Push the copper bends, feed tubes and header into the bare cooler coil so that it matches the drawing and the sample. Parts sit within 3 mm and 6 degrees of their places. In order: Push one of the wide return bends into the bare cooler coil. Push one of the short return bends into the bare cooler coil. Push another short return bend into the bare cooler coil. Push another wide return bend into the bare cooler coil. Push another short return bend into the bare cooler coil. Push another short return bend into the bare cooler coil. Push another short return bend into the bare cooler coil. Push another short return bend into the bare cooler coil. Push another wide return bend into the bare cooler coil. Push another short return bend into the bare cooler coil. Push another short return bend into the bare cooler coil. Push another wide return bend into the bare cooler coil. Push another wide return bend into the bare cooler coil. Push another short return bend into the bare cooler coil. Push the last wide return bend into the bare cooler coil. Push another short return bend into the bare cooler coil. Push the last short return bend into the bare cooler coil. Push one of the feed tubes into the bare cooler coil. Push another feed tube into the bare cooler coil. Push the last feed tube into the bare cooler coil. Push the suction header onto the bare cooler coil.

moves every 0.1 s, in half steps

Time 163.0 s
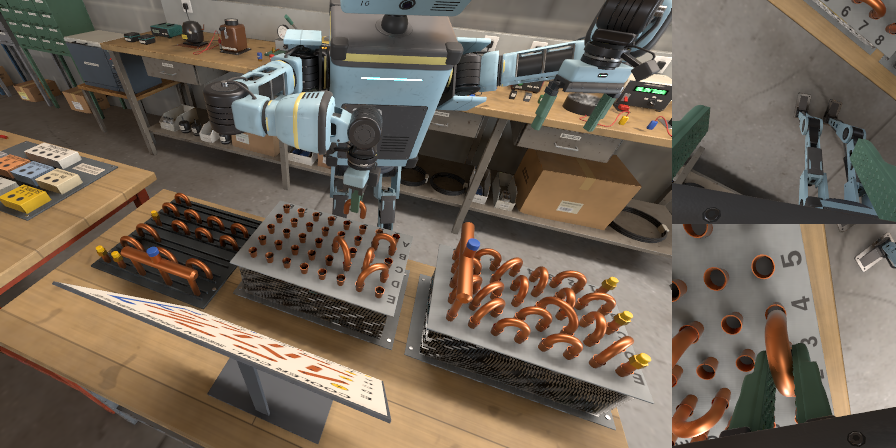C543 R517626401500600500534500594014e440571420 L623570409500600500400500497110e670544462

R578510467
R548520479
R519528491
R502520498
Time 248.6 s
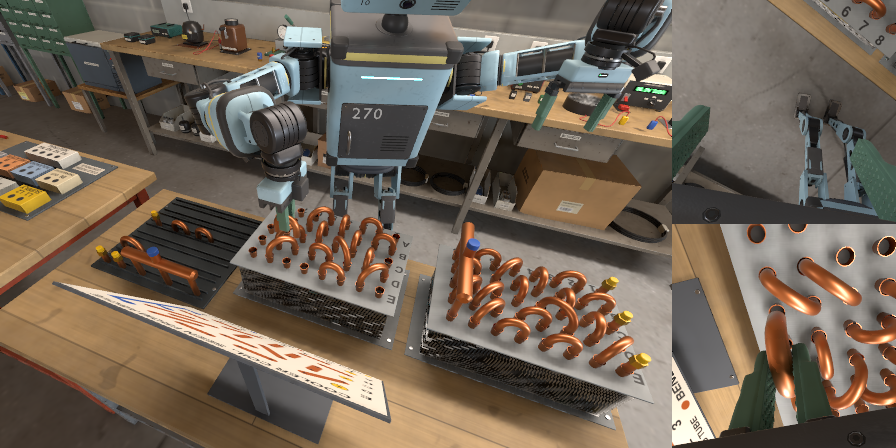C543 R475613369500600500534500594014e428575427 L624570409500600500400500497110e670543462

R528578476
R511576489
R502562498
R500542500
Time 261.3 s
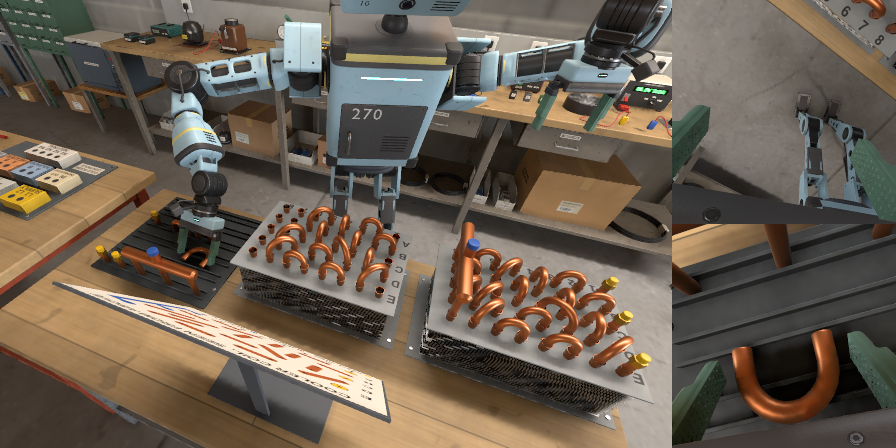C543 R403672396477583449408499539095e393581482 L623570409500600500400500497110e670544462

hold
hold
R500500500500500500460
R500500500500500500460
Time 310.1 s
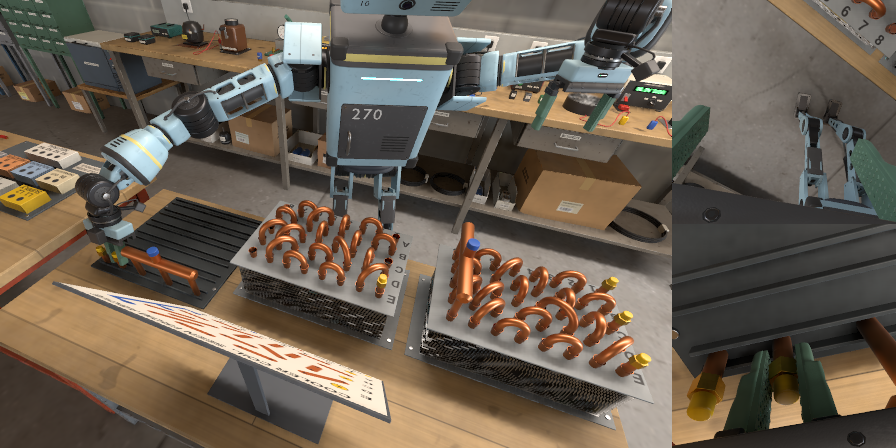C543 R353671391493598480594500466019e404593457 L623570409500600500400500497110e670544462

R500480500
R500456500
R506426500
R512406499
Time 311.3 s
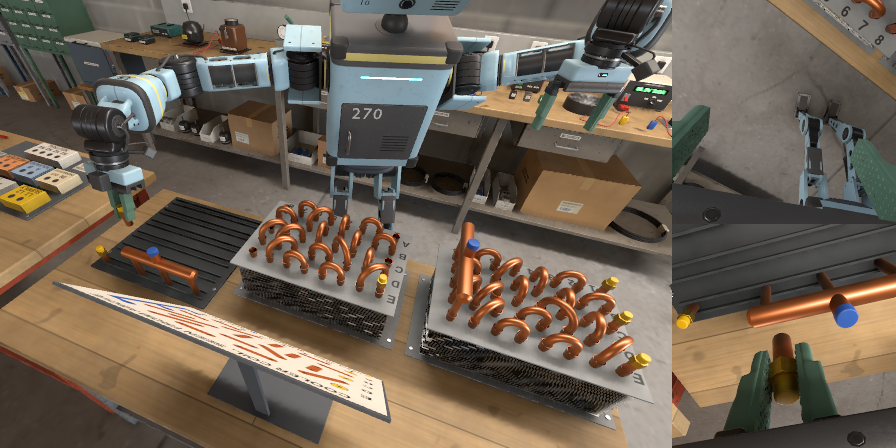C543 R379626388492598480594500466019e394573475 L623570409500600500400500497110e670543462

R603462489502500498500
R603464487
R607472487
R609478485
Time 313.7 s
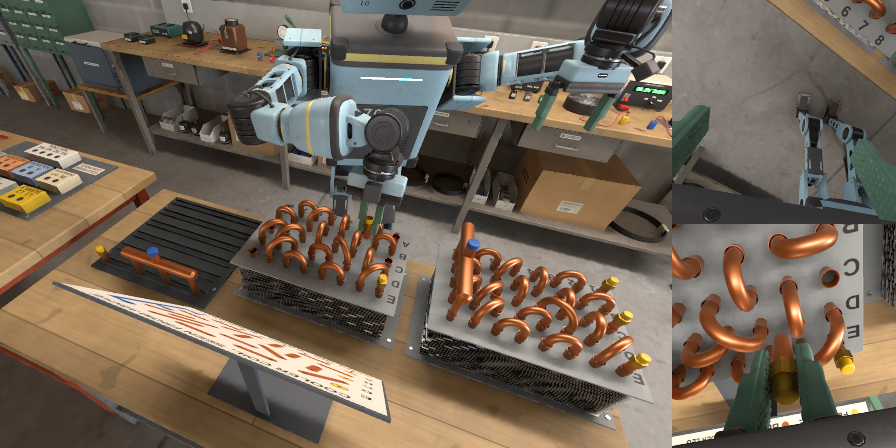C543 R521617370493598480594500466019e457574415 L623570409500600500400500497110e670544462

R577542491
R548560495
R520558497
R506542498
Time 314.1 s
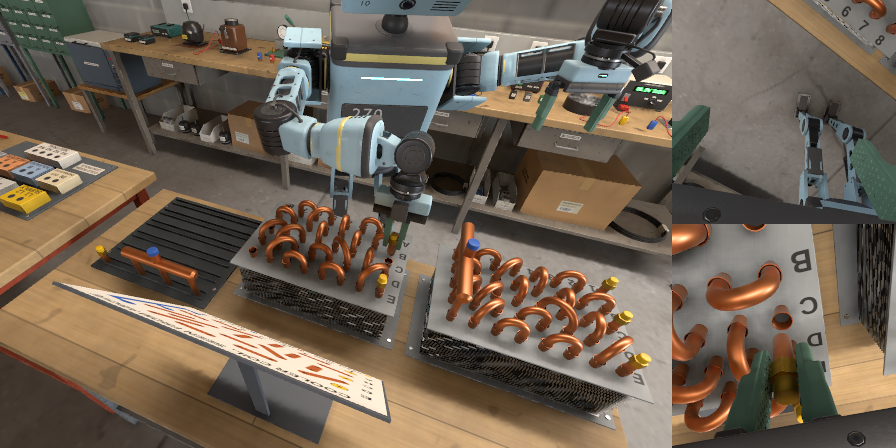C543 R533628369493598480594500466019e468579413 L623570409500600501400500497110e670544462

R500522500
hold
hold
hold
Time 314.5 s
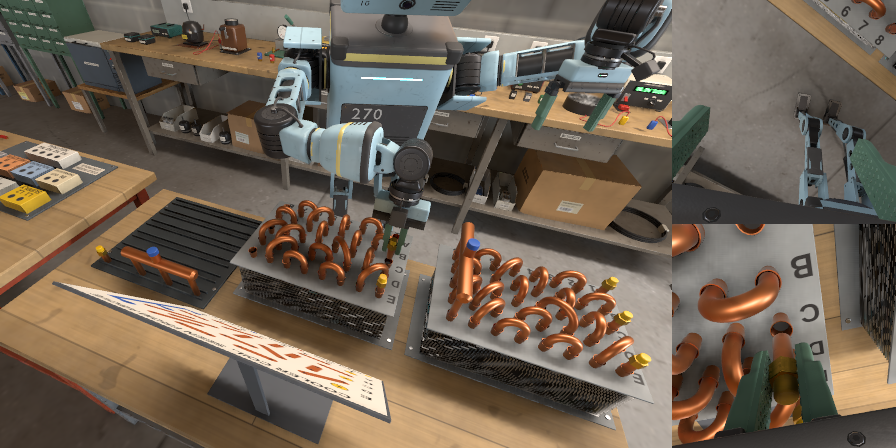C543 R533630369493598480594500466019e468581414 L623570409500600500400500497110e670544462

R500506500
R500512498
R500514500
R500512500
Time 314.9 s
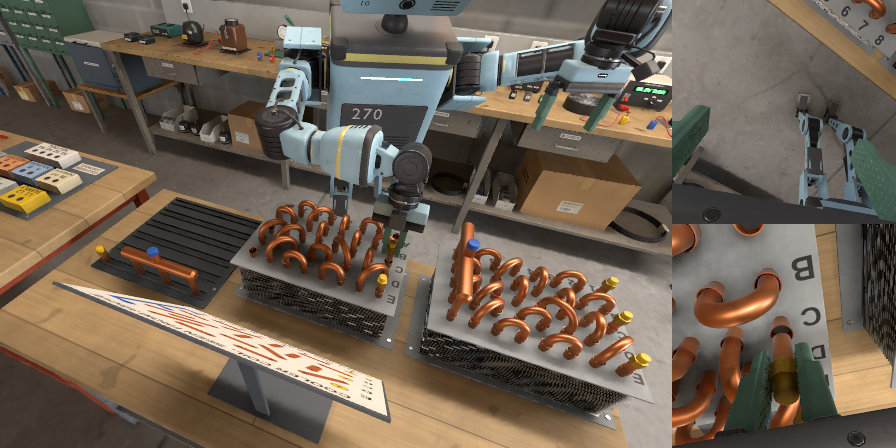C543 R533633369493598480594500466019e468582414 L623570409500600500400500497110e670544462

R500512500
R500514500
R502518500
R500518500
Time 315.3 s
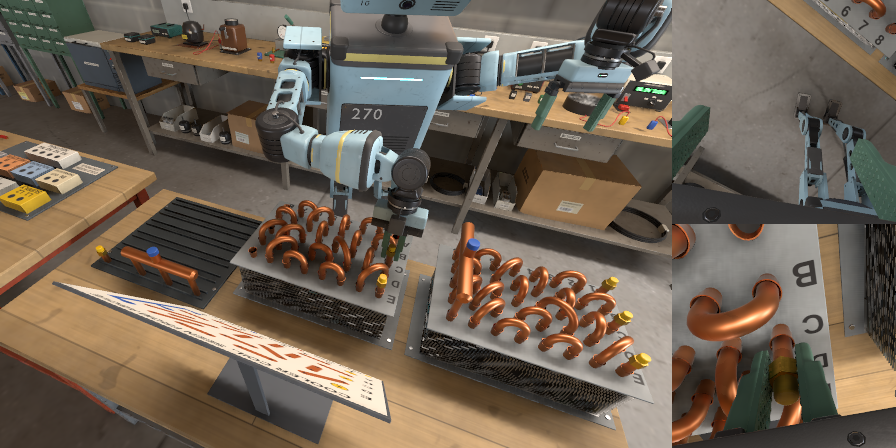C543 R533636369493598480594500466019e468583414 L623570409500600500400500497110e670544462

R500512500
hold
hold
R500502500502500500510
R500502500502500500509
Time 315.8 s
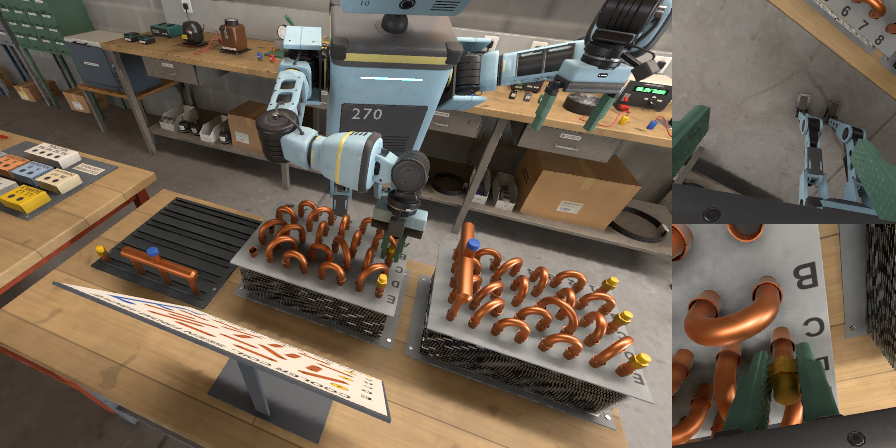C543 R533637369493598480594500466027e469584414 L623570409500600500400500497110e670544462

hold
R500500500
R500496500
R500480500
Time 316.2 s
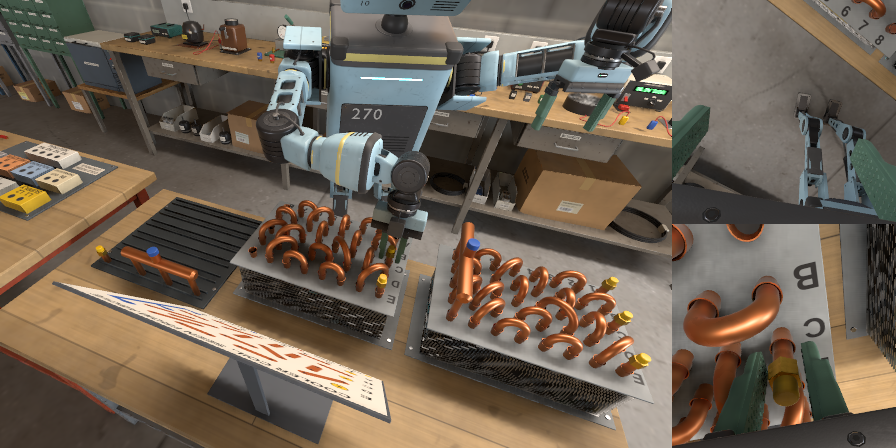C543 R533637369493598481594500466028e469584414 L623570409500600500400500497110e670544462

R500462500
R500448500
R496438500500500500512
R484424503500498502500
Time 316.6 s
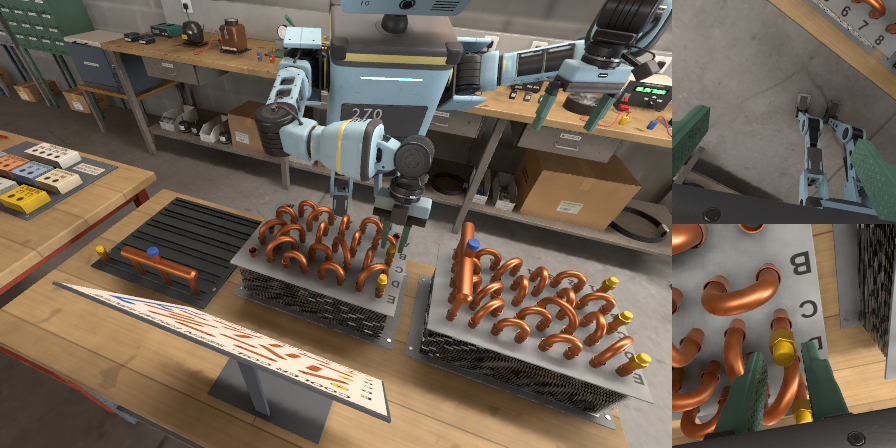C543 R533626369493598481594500466030e468579413 L623570409500600500400500497110e670544462

R468414504502494502500
R439424508504488502500
R415444512506484504500
R399468513508476507500
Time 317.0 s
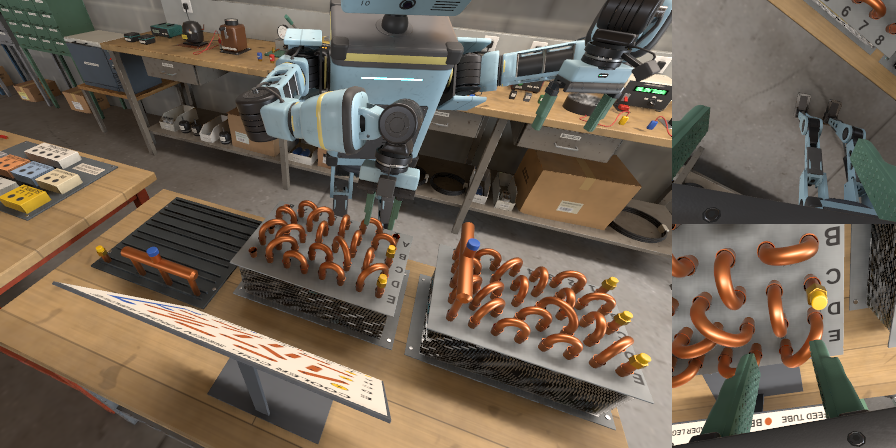C543 R521611371493598482596503474040e458571414 L623570409500600500400500497110e670544462

R395486513508470507500
R393500515510466507500e410486532
R393506515509466509500e413478536
R393508515509466509500e419486539
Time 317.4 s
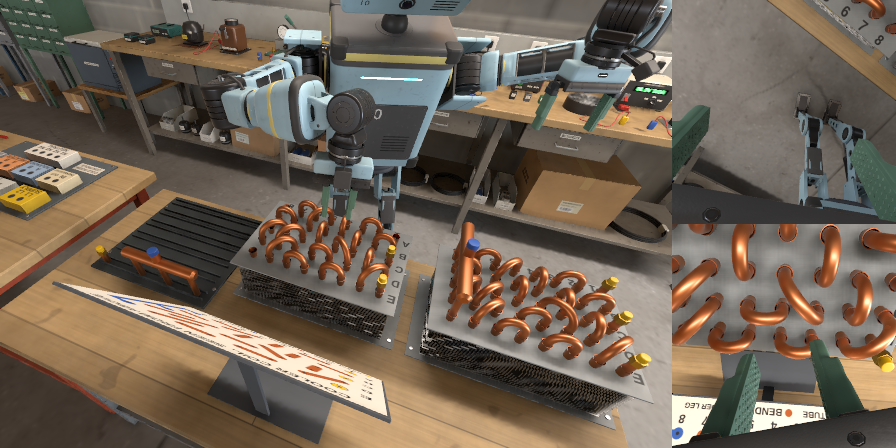C543 R498609374491599486600509498040e438568421 L623570409500600500400500497110e670544462

R395514515511466509500
R395514515509466509500
R395518515509464509500
R395524515509464509500
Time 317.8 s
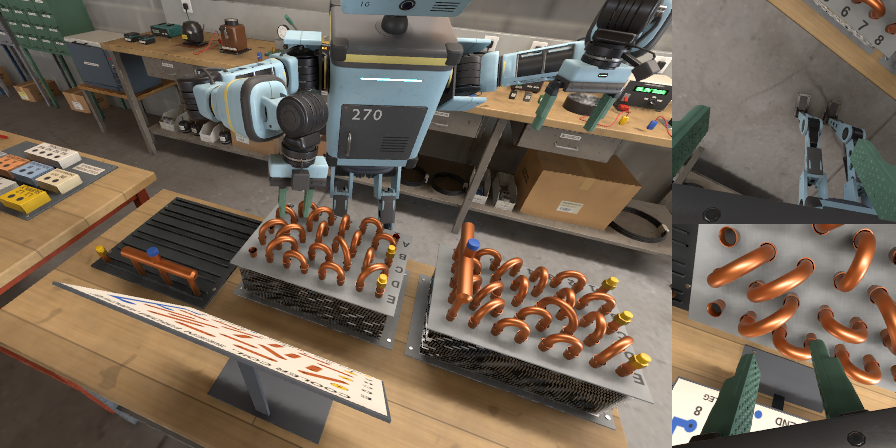C543 R475613378488599491596514525040e423569431 L623570409500600500400500497110e670544462

R397528513509466509500
R397530513509466509500
R397532513509466509500
R397532513509464509500
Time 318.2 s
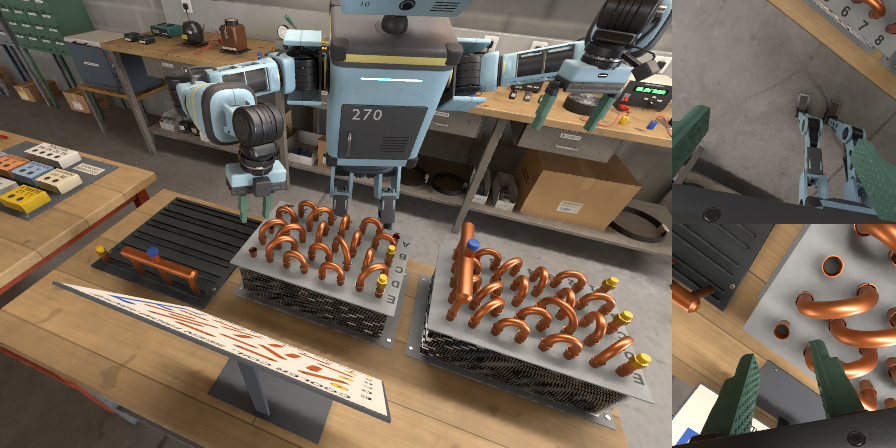C543 R452619381484599494585517550040e411571442 L623570409500600500400500497110e670544462

R397532513509464509500e463502550
R397532513509466509500e467500548
R397532513509466509500e469502548
R397534515509464509500
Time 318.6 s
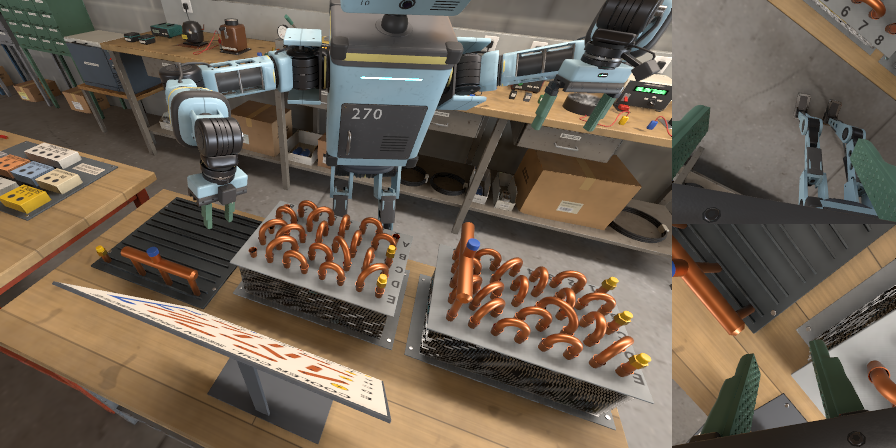C543 R430626384479598497568516572040e404572453 L623570409500600500400500497110e670544462

R397530513509464509500
R397530513509466509500
R397532513509466509500
R399532513509464509500
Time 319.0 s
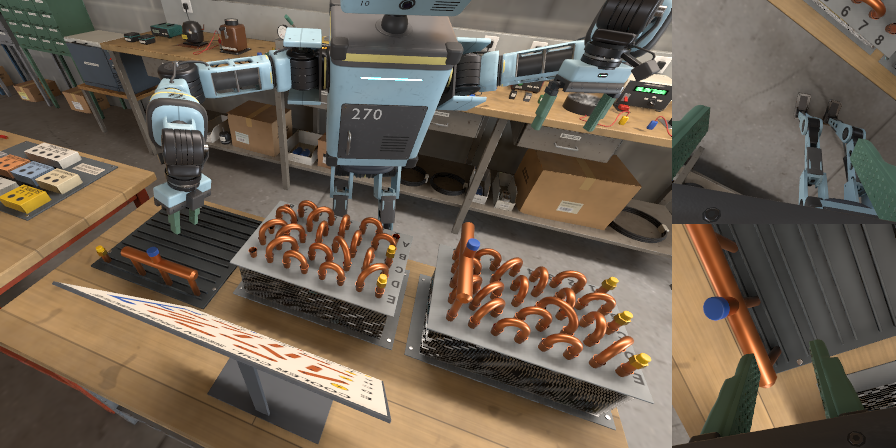C543 R407633387474597498546514588040e399574461 L623570409500600500400500497110e670544462

R397530511509464509500
R397530511507464509500
R397532513507464509500
R397532513509466509500
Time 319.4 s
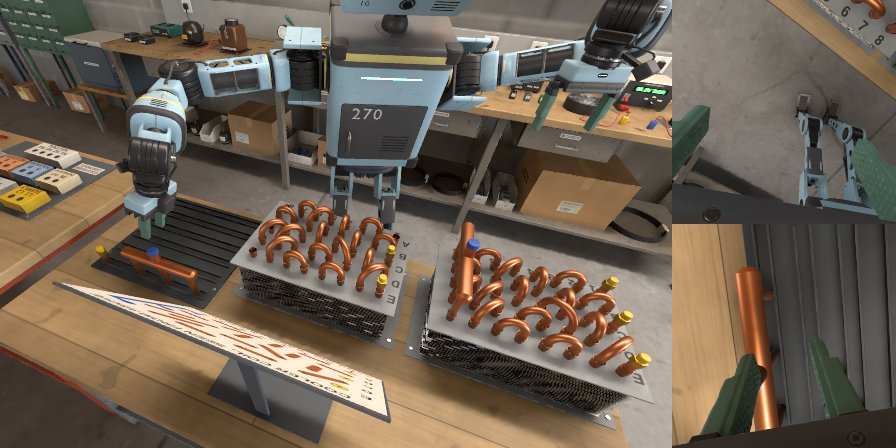C543 R385640390469595497520509598040e397575467 L623570409500600500400500497110e670544462

R397532513509466509500
R397532511507466509500
R397532513507468509500
R397532513508474507500
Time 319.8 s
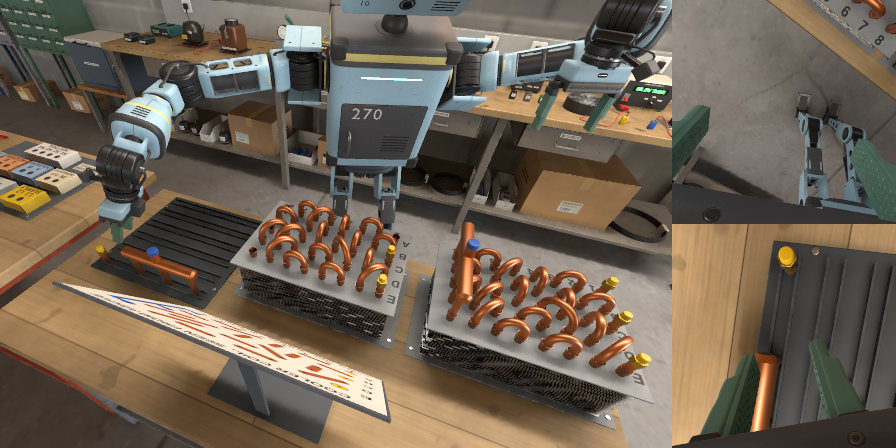C543 R365646393465594496498504600040e396577469 L623570409500600500400500497110e670544462

R399532511504482504500
R409532510502488502500
R425534507
R454534503500498502500
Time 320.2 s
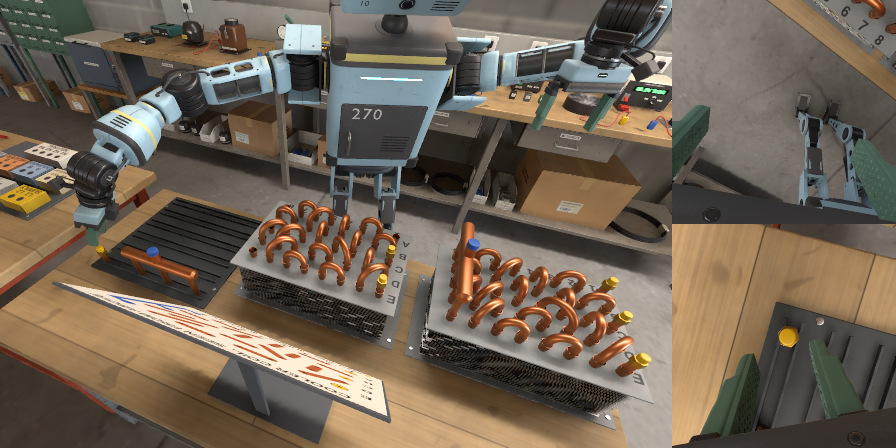C543 R342654396463593495485500599040e399581463 L623570409500600500400500497110e670544462

R480532501
R496520500
hold
hold
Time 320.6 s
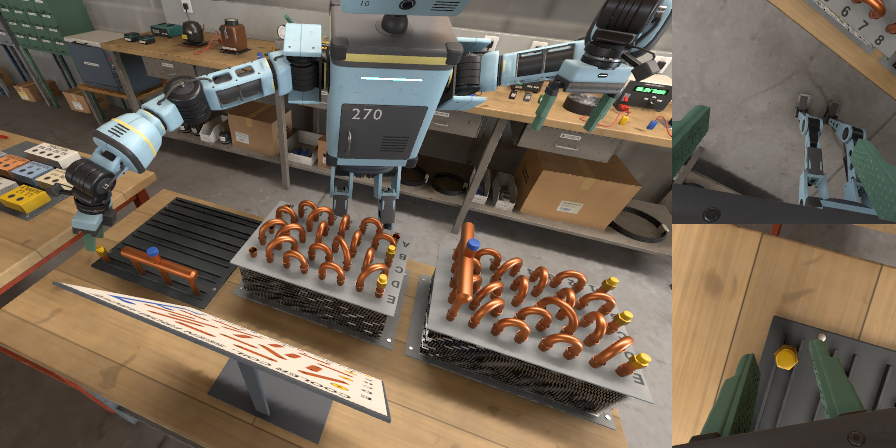C543 R339658396463593494485500599040e401584460 L623570409500600500400500497110e670544462

hold
R498516498500498500500
R498534498
R498546498500496500500
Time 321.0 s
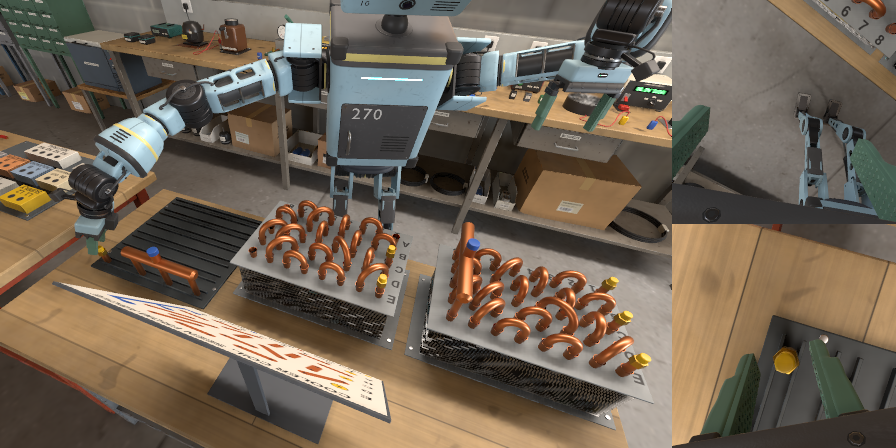C543 R339663396463593494483500599040e402586458 L623570409500600500400500497110e670544462

R498548500500496500500
R498542500500496500500
R498532500
R500518500
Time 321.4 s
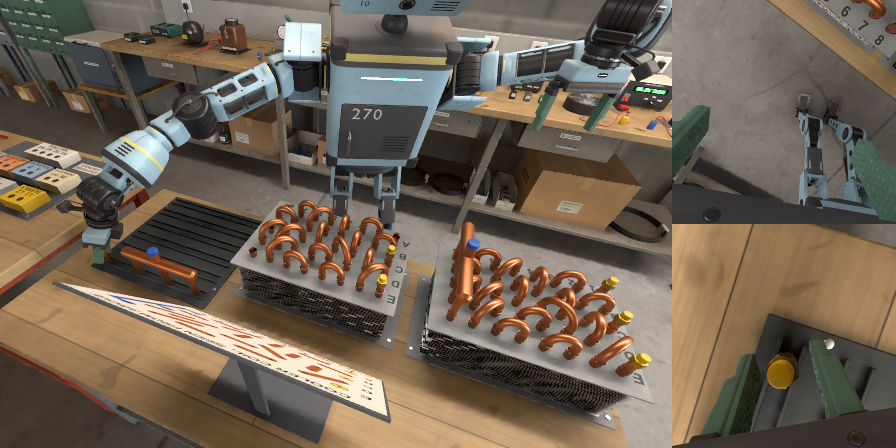C543 R338671396463593493481500598040e406592454 L623570409500600500400500497110e670544462

hold
hold
R498500500500500500460
hold
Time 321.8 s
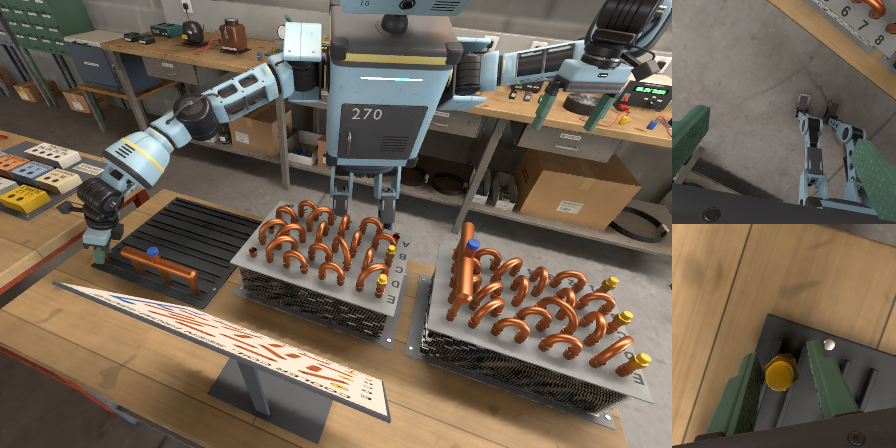C543 R338671396463593493481500598029e407593453 L623570409500600500400500497110e670544462

R500500500
hold
R500496500
R500480500
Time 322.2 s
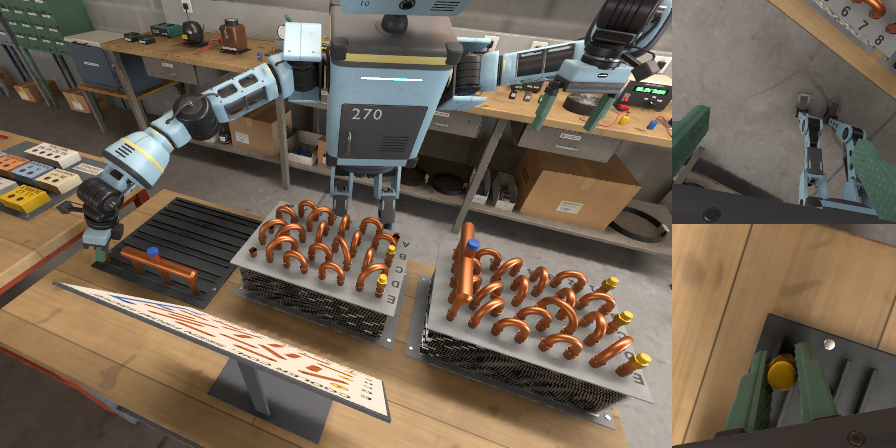C543 R339671396463593493481500598019e406592454 L623570409500600500400500497110e670544462

R502458500
R514432499
R534418500
R558422500500498500500
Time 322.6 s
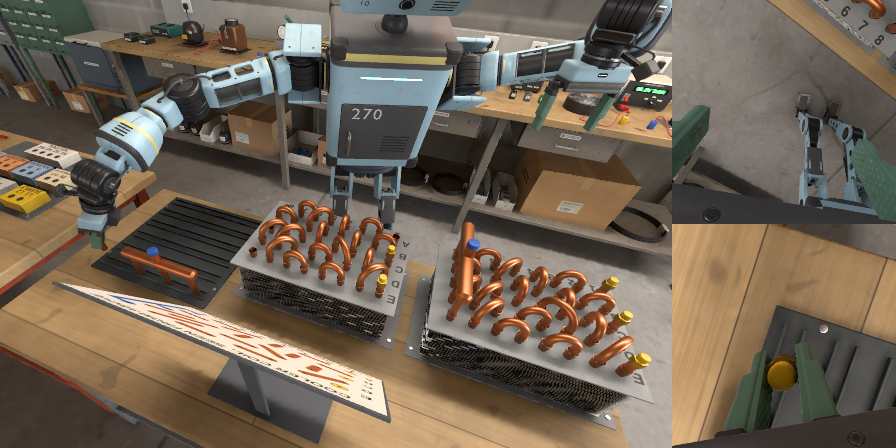C543 R344656396463593493481500598019e399583463 L623570409500600500400500497110e670544462

R578436499500496500500
R590450498500492498500
R598458497500488498500
R602460497502484500500
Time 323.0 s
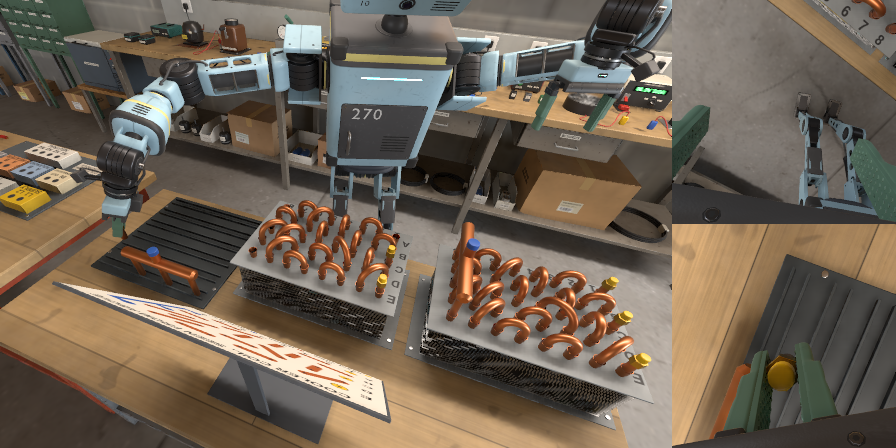C543 R363645395463592490474500597019e395576474 L623570409500600501400500497110e670544462

R602460497502482500500
R603460495500482498500
R605462495500482498500
R602462497502482500500
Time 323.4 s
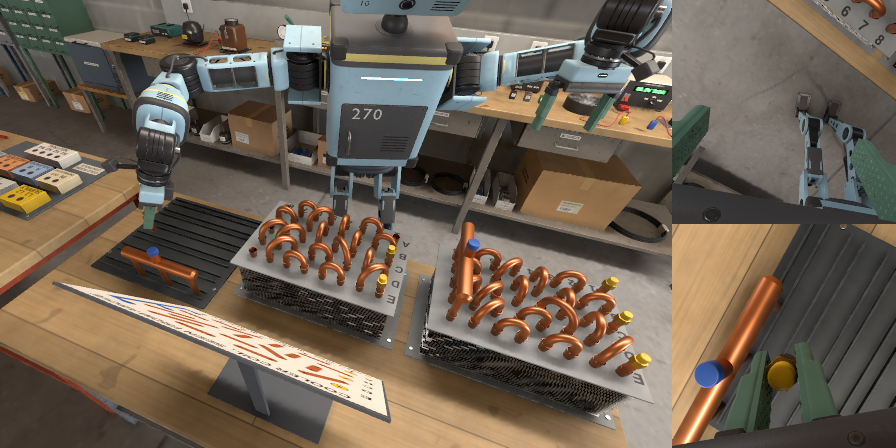C543 R386636394465592485461500592019e394574477 L623570409500600501400500497110e670544462

R602460497502480500500e501488492
R605460495500480498500
R605460495500482498500
R604464497502482498500
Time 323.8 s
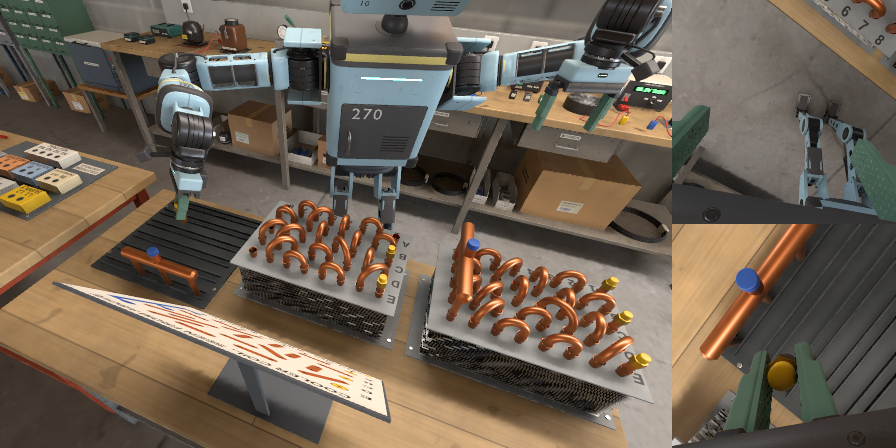C543 R408628394468593480449500586019e394572475 L623570409500600500400500497110e670544462

R602462497502480500500
R604464497502480500500
R606466497500482500500
R606470497500482500500
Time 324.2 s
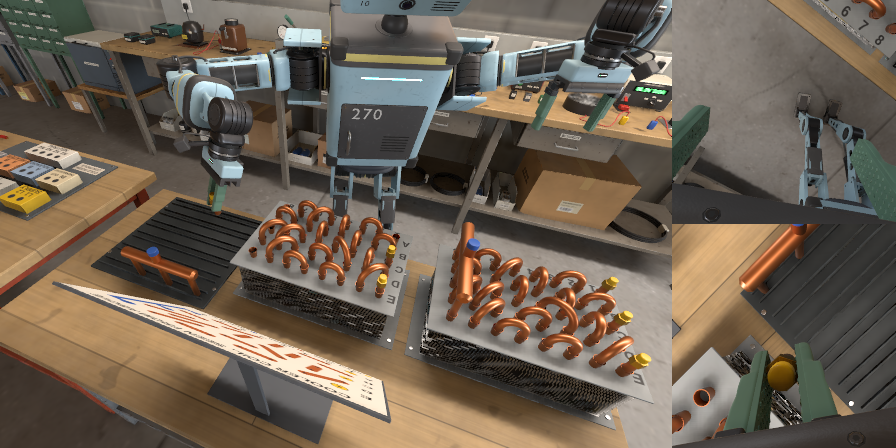C543 R431620393470592476437500577019e397572466 L623570409500600500400500497110e670544462

R606474497500482500500e526490442
R606480497500480498500e532488438
R608486497500480498500e537492434
R608492497502482500500e545496429
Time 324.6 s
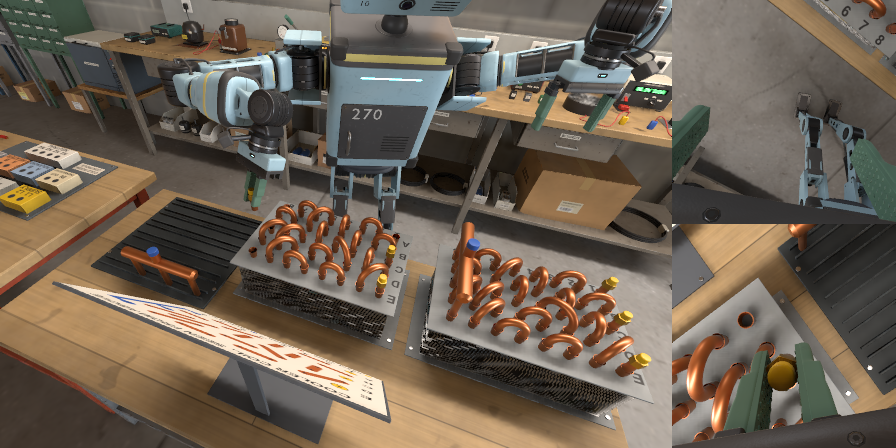C543 R454617392475593472426500568019e404570452 L623570409500600501400500497110e670544462

R610494497500482500500e553498427
R610496497500482500500e557496430
R610502497500480500500
R611498495500480500500
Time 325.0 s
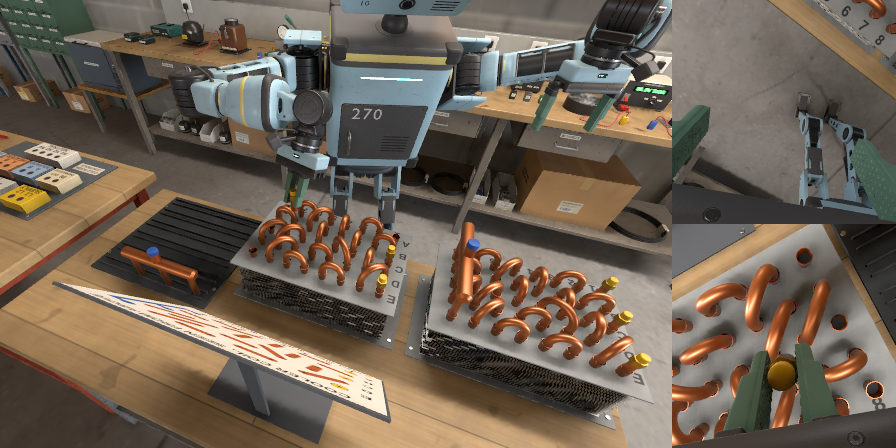C543 R475616391478593469418500558019e416570436 L623570409500600501400500497110e670544462

R610500497500482498500
R610500499500482498500
R610500499500480500500
R610500499500482500500
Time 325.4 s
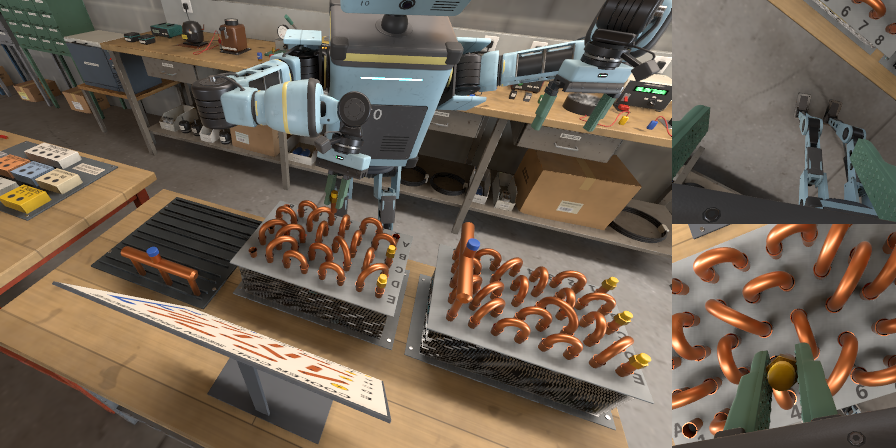C543 R499616391482593467411499546019e434570423 L623570409500600500400500497110e670544462

R610500497500484500500
R608500497500486498500
R608500499498488498500
R606508499498492500500
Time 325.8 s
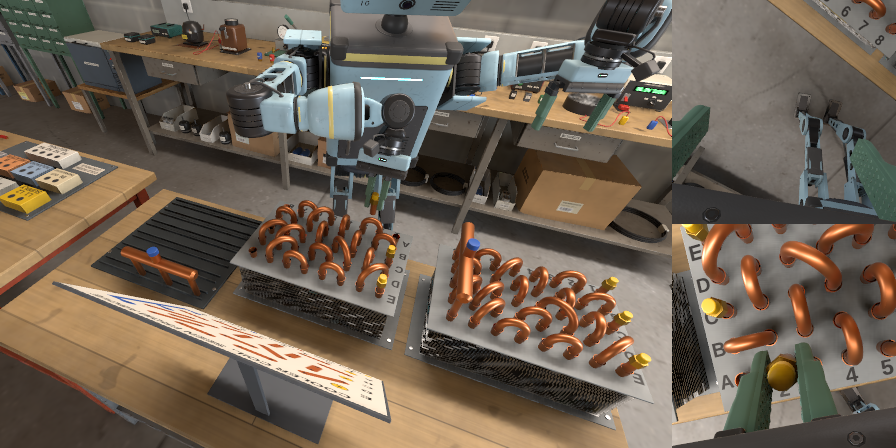C543 R526616390486593465407500536019e454570415 L623570409500600500400500497110e670544462

R602520499500496500500
R578542499
R548560499
R520558499
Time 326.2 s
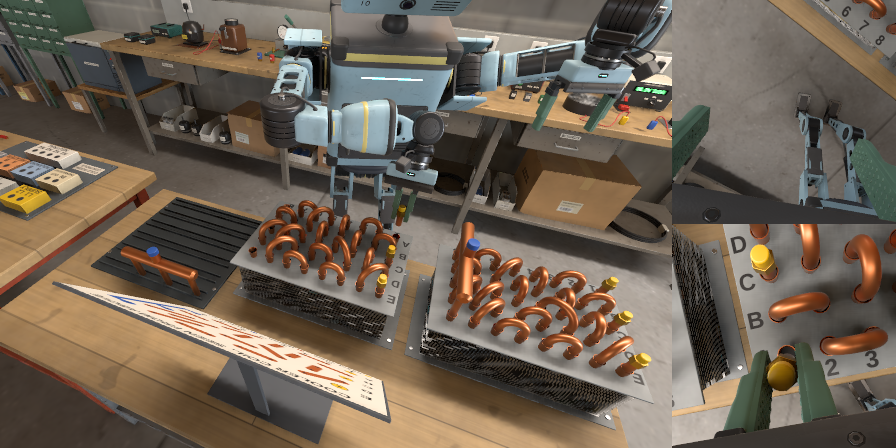C543 R541626390486593465406499535019e471574413 L624570409500600501400500497110e670544462

R506544500
R500524500
R500508500
R500500500500498500500
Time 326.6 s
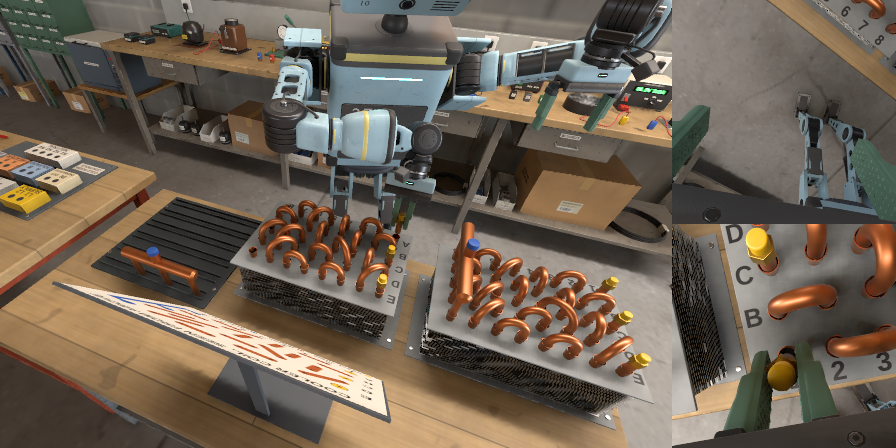C543 R541630390487593465406500535019e472577413 L623570409500600500400500497110e670544462

hold
hold
R498506498
R496510496
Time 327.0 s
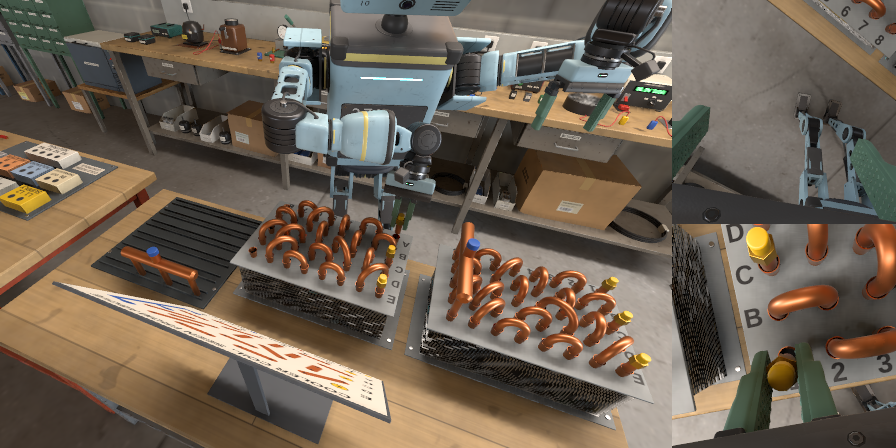C543 R541631389487593465406500534019e472577413 L623570409500600500400500497110e670544462

R498512498
R500510498
R500510500
R500510500
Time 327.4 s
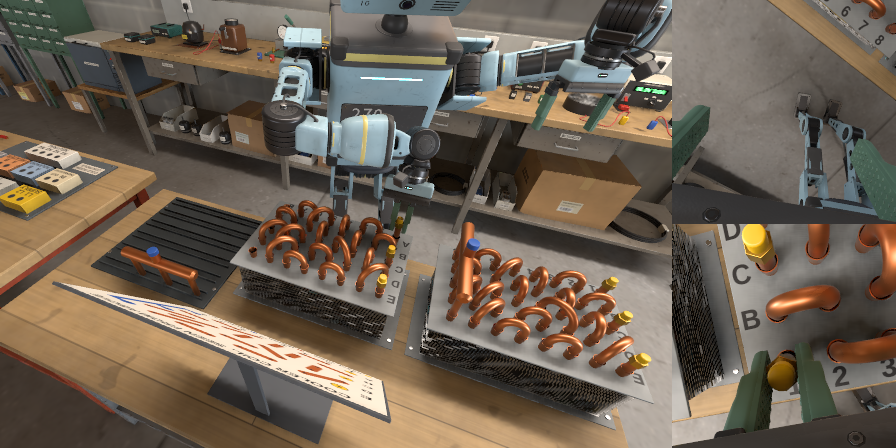C543 R541633389487593465406500534019e472578413 L623570409500600500400500497110e670544462

R500512500
R500514500
R500516500
R500518500
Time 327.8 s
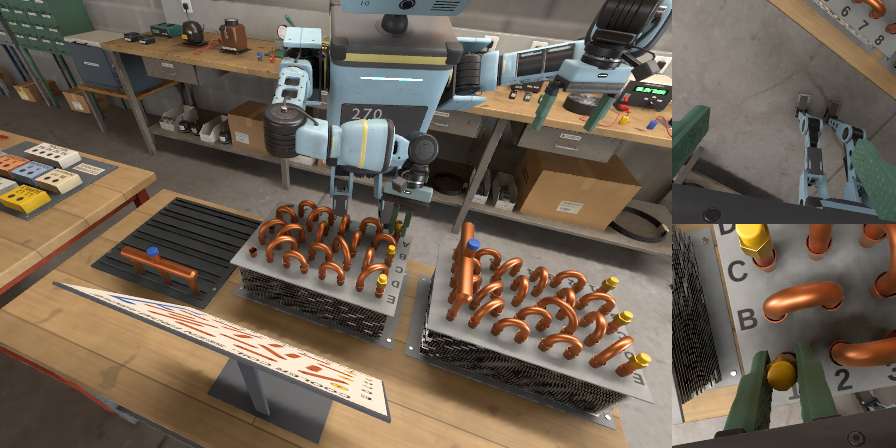C543 R541637389487593465406500534019e472580413 L623570409500600500400500497110e670544462

R500512502
hold
hold
R500508500502500500510
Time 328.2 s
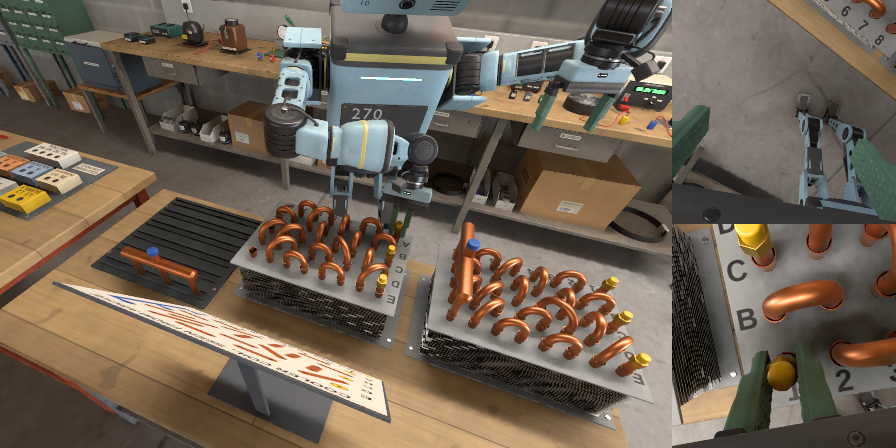C543 R541637389487593464406500534019e472580413 L623570409500600500400500497110e670544462

R500508500502500500509
R500504500
hold
R500488500
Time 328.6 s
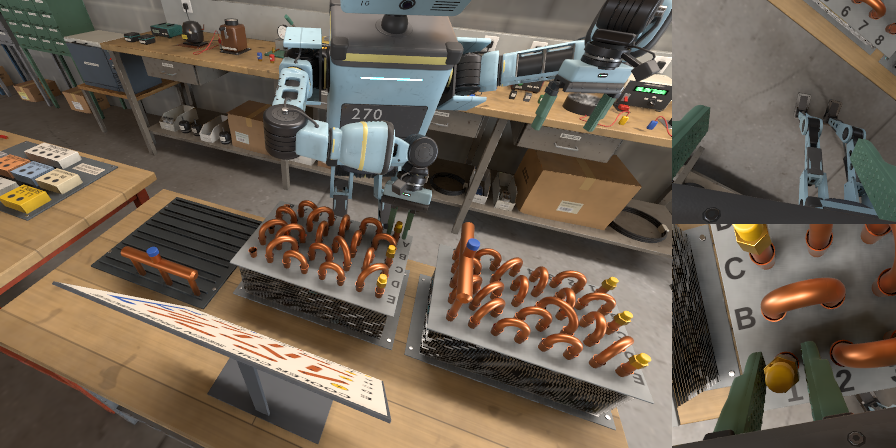C543 R541638389487593465406500534028e472581413 L623570409500600500400500497110e670544462

R500470500
R500454500
R500444500
R492432499500500500518
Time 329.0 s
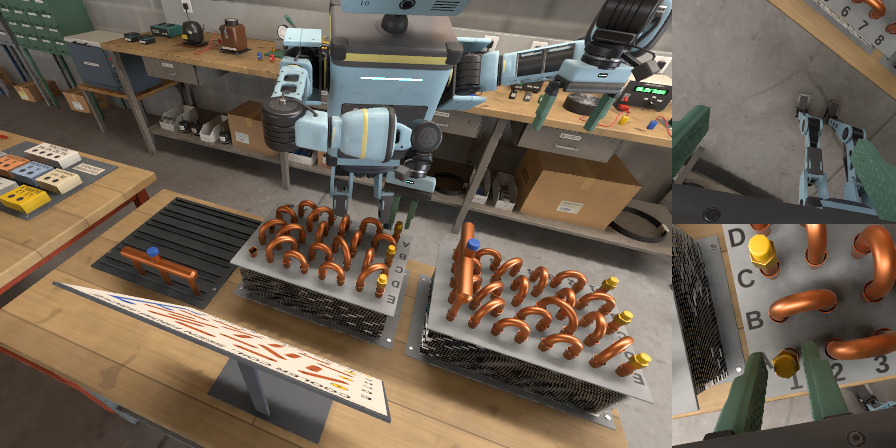C543 R541627389487593465406500534028e471576413 L623570409500600500400500497110e670544462

R480416499
R458416497502500498500e458430503
R432432493504500498500e431434511
R408456492506500498500
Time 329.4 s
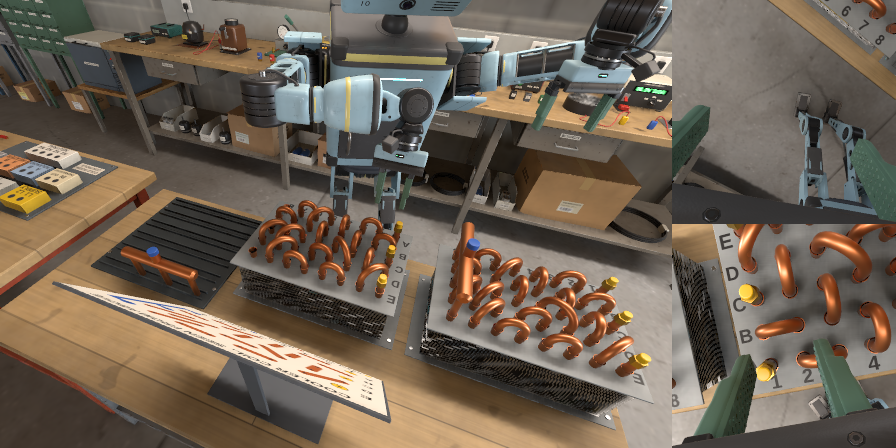C543 R529611388488593466406500534046e462564414 L624570409500600500400500497110e670544462

R396480491508500499500
R390500491510502499500
R392506491508502497500
R392510491508500497500
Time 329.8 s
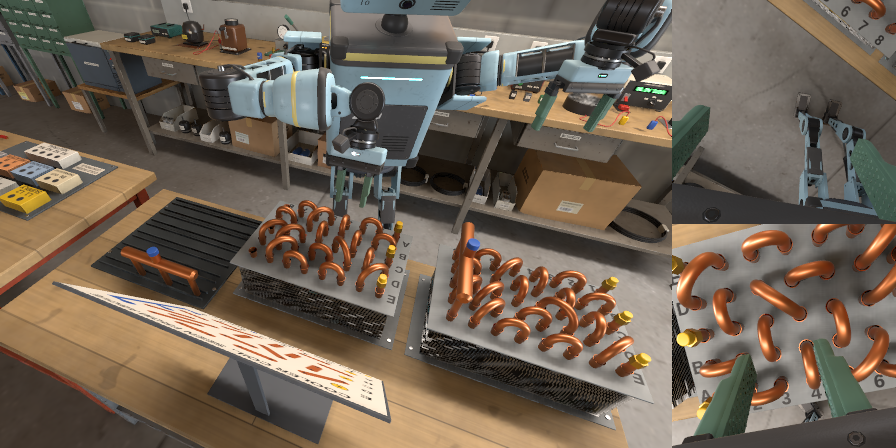C543 R506611387490596472406501534046e440564420 L623570409500600500400500497110e670543462

R392514491508500499500
R392516491508500499500
R394518491508500497500
R394522491508500497500
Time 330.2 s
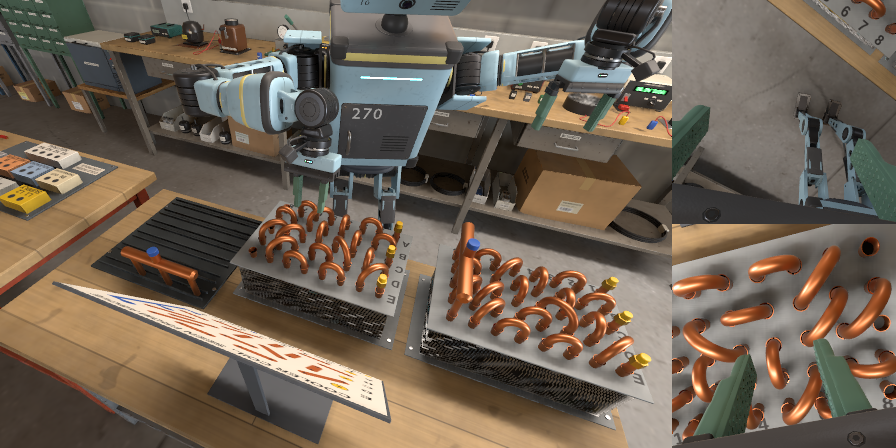C543 R483614385493597478406500534046e422567432 L623570409500600500400500497110e670543462

R394524491508500499500
R392524491508500499500
R394524491508500497500
R394524491508502497500
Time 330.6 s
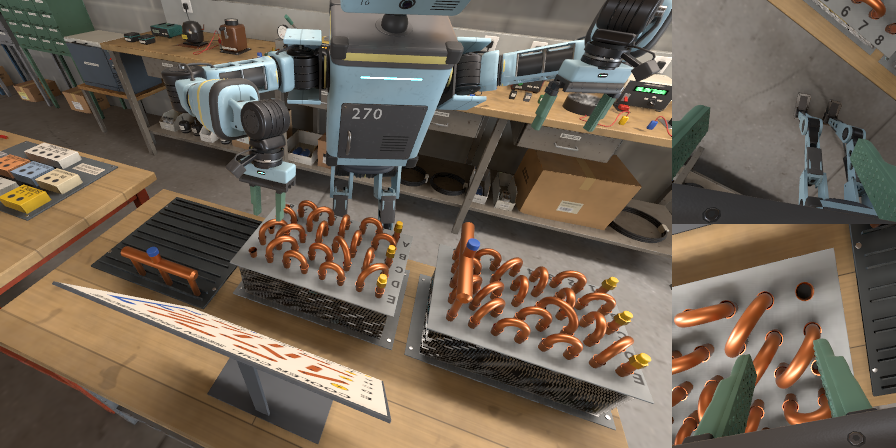C543 R459619383495599485406501534046e409570444 L623570409500600500400500497110e670543462

R394524491508500499500
R394522491508500499500
R394524491508500499500
R394524491508500499500
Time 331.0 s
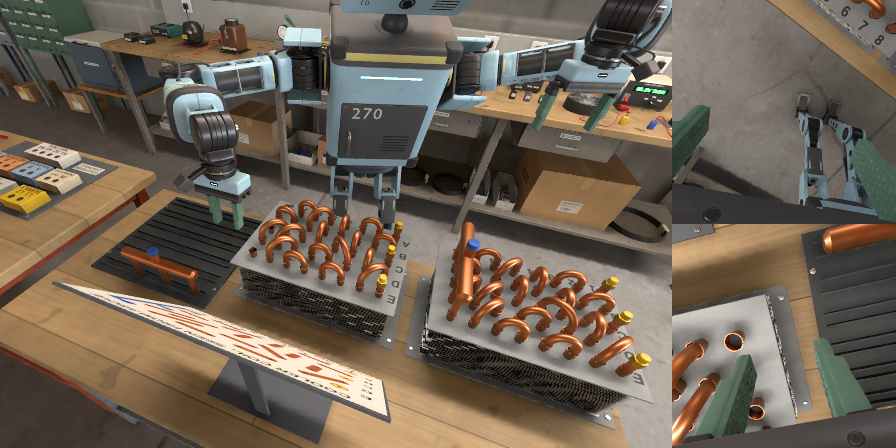C543 R436625382497600491406500534046e403572453 L623570409500600500400500497110e670543462

R394524491508500497500
R396524491508500497500
R394524491506502498500
R396524491506502498500
